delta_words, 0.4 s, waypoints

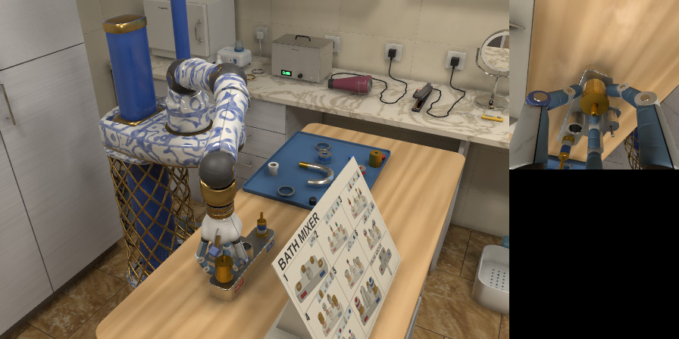R -81 728 792, 0 100 0, -82 0 58, 42, tips 0 -29 146, 25 15 147, -25 14 146. Base. Camera 810, -1 52 86, 100 2 0

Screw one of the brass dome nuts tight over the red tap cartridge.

R away 1 ccw 50 open 10t500496500i505502499m496502500 B500500500
